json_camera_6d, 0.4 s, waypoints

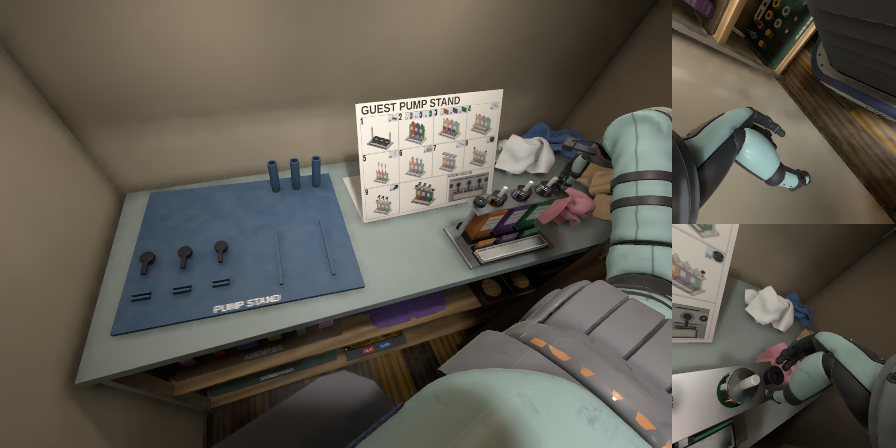R 548 -103 641, -5 64 76, 57 -61 55, 30, tips 12 18 104, 20 60 106, 5 61 105. L -314 741 492, 1 95 32, 43 29 -85, 39, tips 13 -4 104, 12 -75 105, 6 -36 62. Base. Head -31 46. Camera 1390, 5 -63 -77
{"right": {"position": [0.548, -0.103, 0.641], "rotation": [-0.820, -0.463, 0.337, 0.571, -0.610, 0.549], "gripper": 0.030, "thumb": [0.012, 0.018, 0.104], "index": [0.020, 0.060, 0.106], "middle": [0.005, 0.061, 0.105]}, "left": {"position": [-0.314, 0.741, 0.492], "rotation": [0.901, -0.147, 0.408, 0.433, 0.286, -0.855], "gripper": 0.039, "thumb": [0.013, -0.004, 0.104], "index": [0.012, -0.075, 0.105], "middle": [0.006, -0.036, 0.062]}, "base": [0.000, 0.000, 0.000], "head": [-0.548, 0.803]}

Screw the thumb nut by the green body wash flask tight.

{"right": {"position": [0.549, -0.099, 0.646], "rotation": [-0.981, 0.109, -0.159, -0.185, -0.769, 0.612], "gripper": 0.030, "thumb": [0.012, 0.017, 0.104], "index": [0.020, 0.061, 0.106], "middle": [0.005, 0.060, 0.105]}, "left": {"position": [-0.315, 0.740, 0.492], "rotation": [0.900, -0.149, 0.409, 0.435, 0.291, -0.852], "gripper": 0.038, "thumb": [0.013, -0.004, 0.104], "index": [0.012, -0.075, 0.105], "middle": [0.006, -0.036, 0.062]}, "base": [0.000, 0.000, 0.000], "head": [-0.541, 0.803]}
